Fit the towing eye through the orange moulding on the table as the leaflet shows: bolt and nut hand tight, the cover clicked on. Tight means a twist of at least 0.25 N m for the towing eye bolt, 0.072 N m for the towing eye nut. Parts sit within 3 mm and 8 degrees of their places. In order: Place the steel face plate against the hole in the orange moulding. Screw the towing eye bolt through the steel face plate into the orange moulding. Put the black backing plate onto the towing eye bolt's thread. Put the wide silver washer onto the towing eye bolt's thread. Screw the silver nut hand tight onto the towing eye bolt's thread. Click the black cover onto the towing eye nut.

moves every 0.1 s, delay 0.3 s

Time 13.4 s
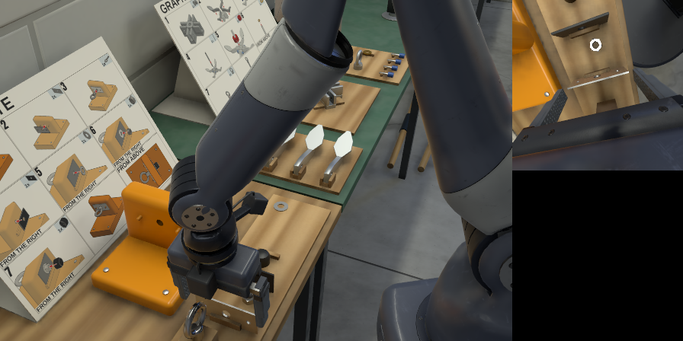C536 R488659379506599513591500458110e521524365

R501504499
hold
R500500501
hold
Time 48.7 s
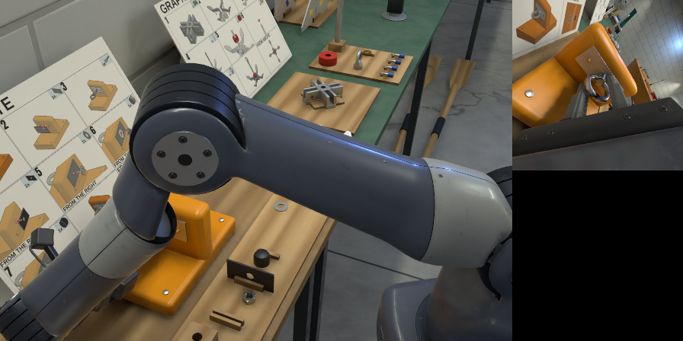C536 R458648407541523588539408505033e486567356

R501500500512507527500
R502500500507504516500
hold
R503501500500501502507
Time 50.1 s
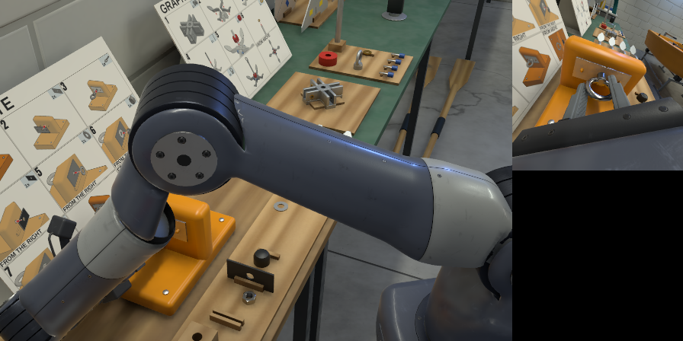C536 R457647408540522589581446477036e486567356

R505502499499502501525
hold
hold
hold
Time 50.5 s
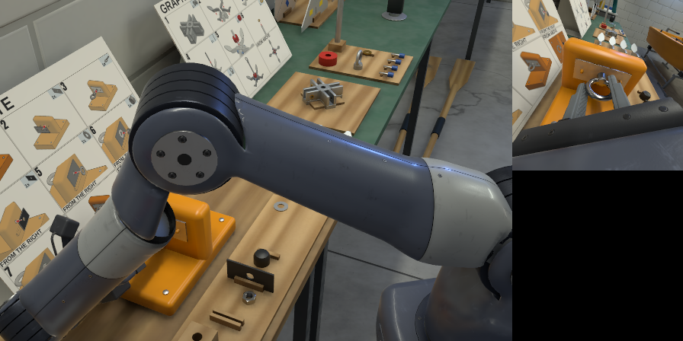C536 R457647408540522589582447476040e486567356

hold
hold
hold
hold
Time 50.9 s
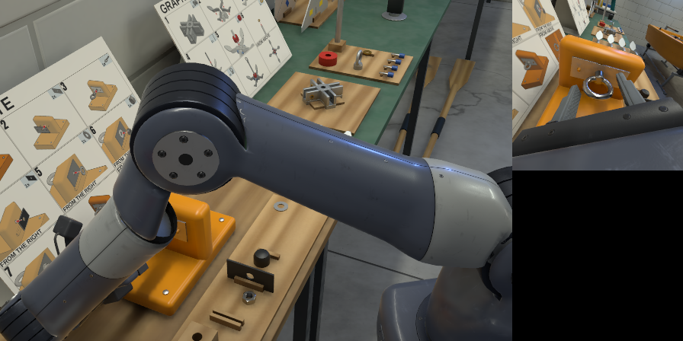C536 R458648407541523588582447476061e486567356

R493494488493502503500
R487488478487505507534
R496484479485506509500
R509484488484506509500
R515483492483506509500
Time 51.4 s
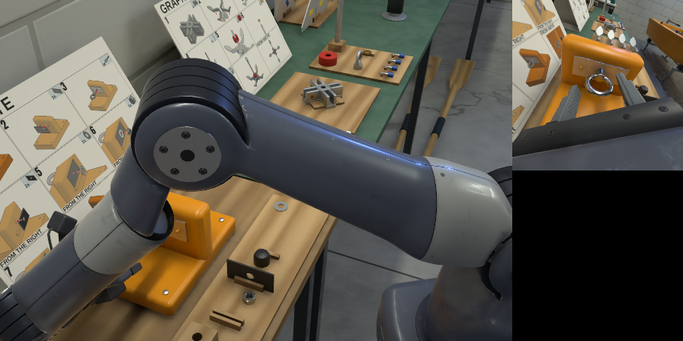C536 R455645402543533584583450478063e487563354

R516484493484506508500
R517485493484506508500
R518486494484506509500
R520488495484506509500
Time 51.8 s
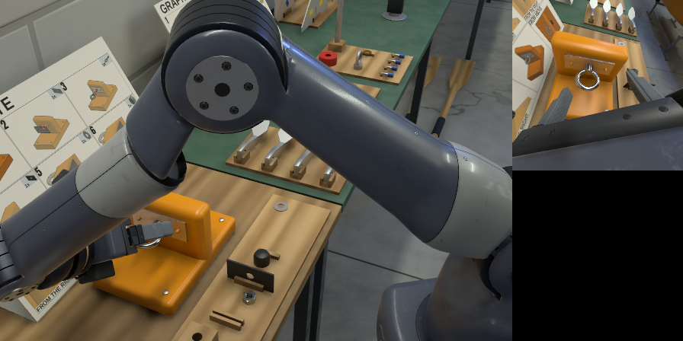C536 R460638398543558569588456481095e497547357

R521489496484506509500
R522490498484506509500
R523492500484506508500
R523494501483506508500
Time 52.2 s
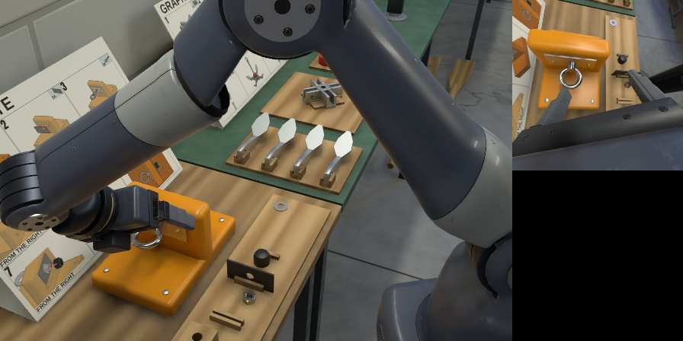C536 R468633395539578549592464483095e510533361

R523497501484506509500
R523499502484506509500
R523501504484506508500
R522504505484506508500
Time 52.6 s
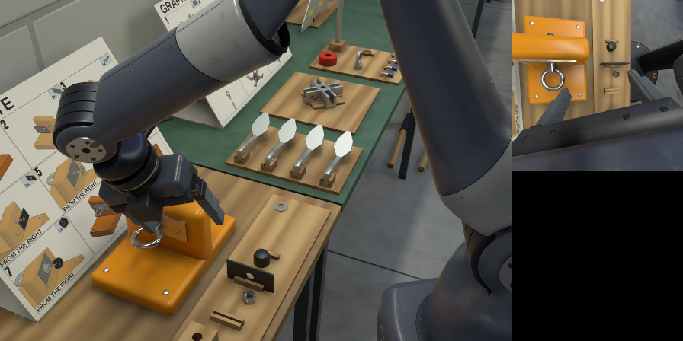C536 R478631395531592525595473483095e524523367

R521506505484506509500
R520508505484506509500
R519510506484506508500
R517512506484506508500
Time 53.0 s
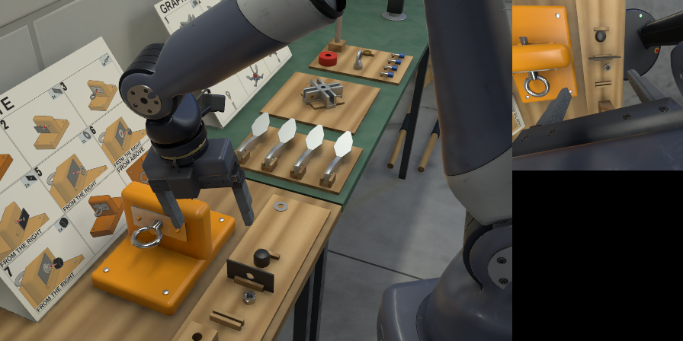C536 R487632397519598499596481480095e534518372

R515514506484505509500
R513516506485505509500
R512517507485506508500
R509517506484506508500
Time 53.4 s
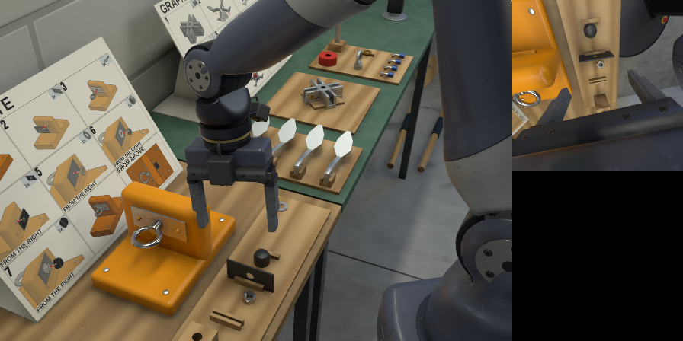C536 R495638400505597474596489475095e538519381

R508519505484506509500
R506520505485506509500
R504519504485505508500
R502518504484505508500
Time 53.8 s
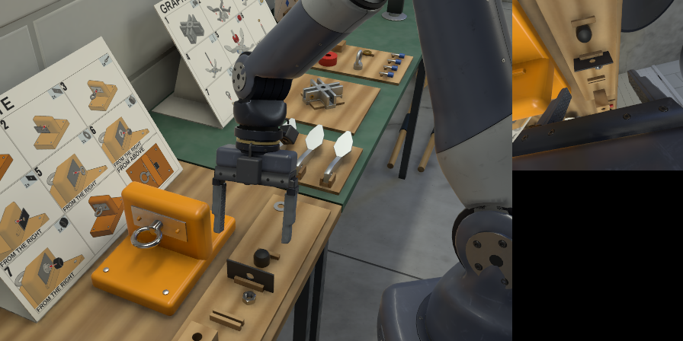C536 R499646402489587452595495469095e537524395

R500516503484506509500
R499512501485506508500
R499507501488504507500
R500504500493502504500
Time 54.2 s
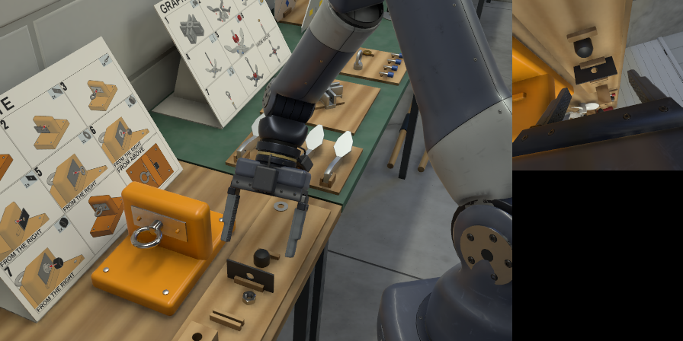C536 R500654404474571435592499461095e536536411

R500501500498501501500
hold
hold
hold
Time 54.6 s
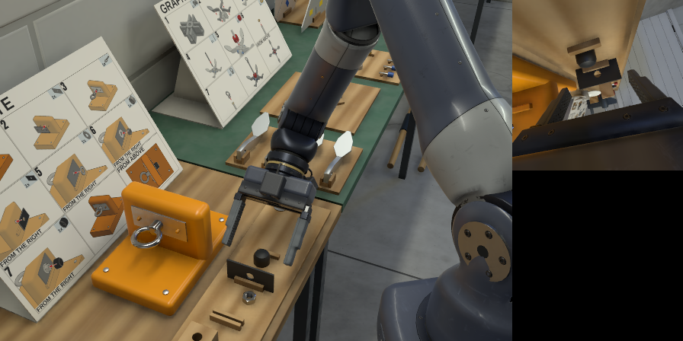C536 R500656404467561428591500458095e536542418

hold
R500500498
hold
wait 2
R499506495
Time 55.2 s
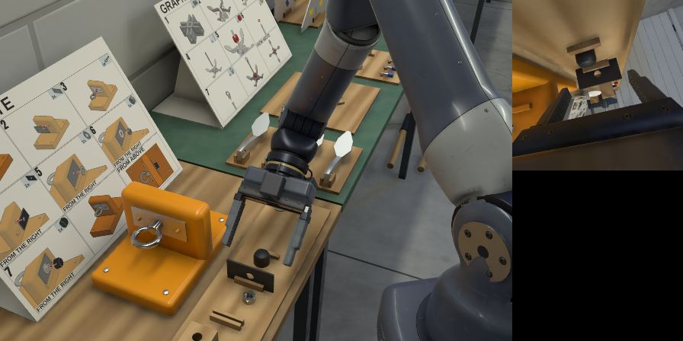C536 R500656404467561428591500458095e536542418

R497513490
R497514490
R497511492
R498508493
R498506495
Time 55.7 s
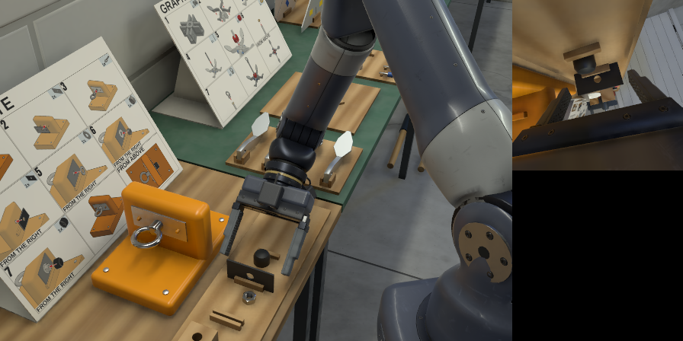C536 R499661401467561428591500458095e533545419

hold
hold
hold
R501500500500500500460
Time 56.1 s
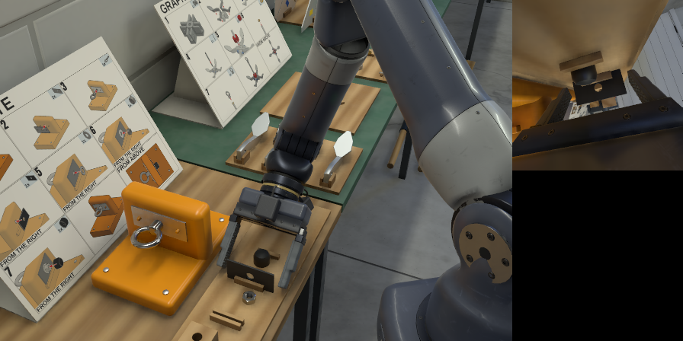C536 R498663399467561428591500458095e531546419

R500500500500500500460
R500500499500500500460
R500499499500500500460
R501500499500500500490
R500500500500500500490
R500500500500500500490
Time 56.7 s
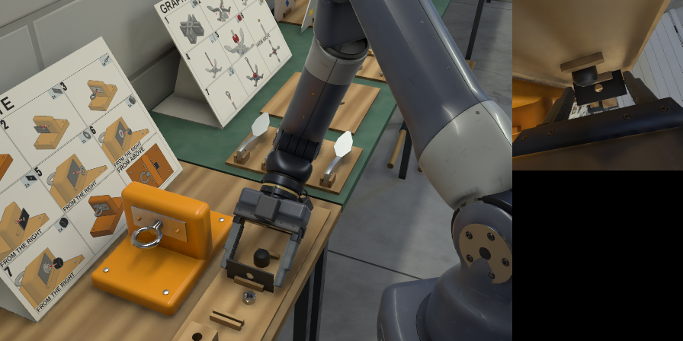C536 R498663399467561428591500458079e531546419

hold
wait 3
R500493499
R501485499
R501479500
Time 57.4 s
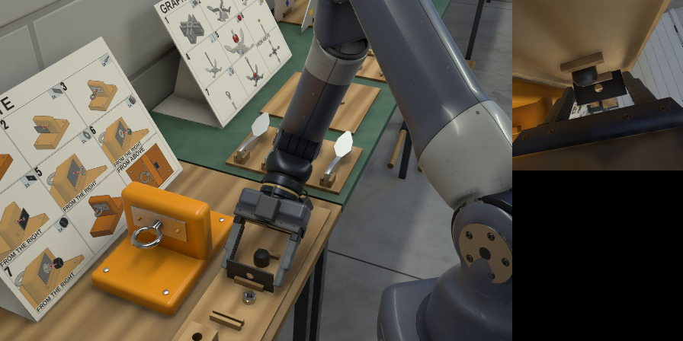C536 R498663399467561428591500458079e531547419

R501477504
R500478521
R497481538
R487487543
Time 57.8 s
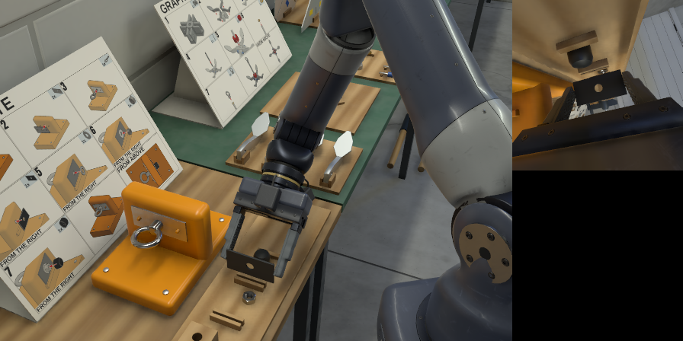C536 R498655400467561428591500458079e534540415

R474491541
R464496535
R459498529
R459500522
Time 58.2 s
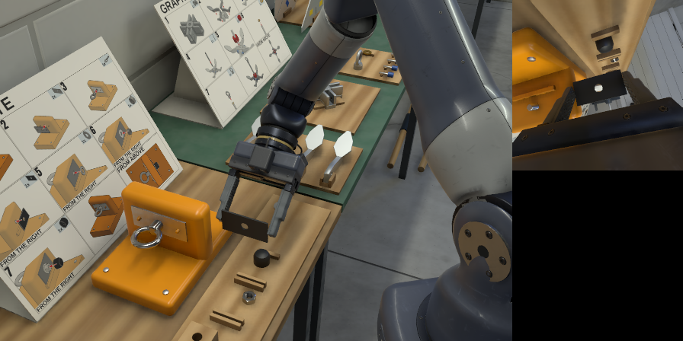C536 R492649417467561428591499458079e535543418

R463500515
R471500509
R478500506
R489500503
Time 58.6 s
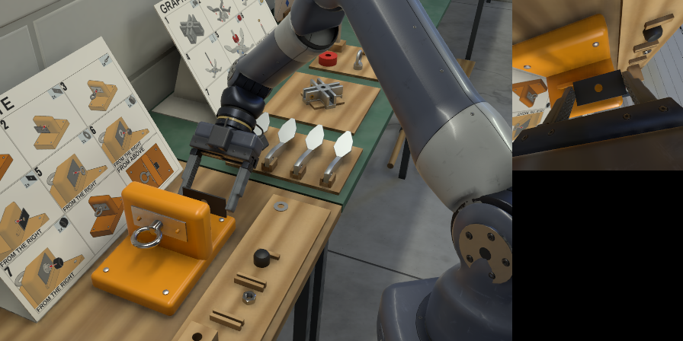C536 R475649428467561428591499458079e527552421

R497500500
hold
hold
R499499496
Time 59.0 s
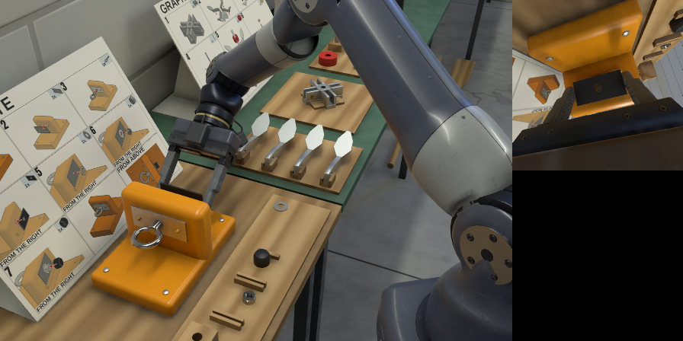C536 R469649430467561428591500458079e525555421

R498499493
R498499493
R498500495
R498500496
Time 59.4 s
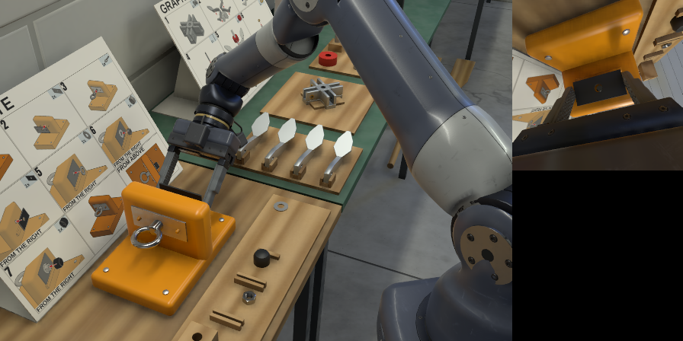C536 R469649428467561428591500458079e524554421

R499499496
R499499495
R498499494
R498499494
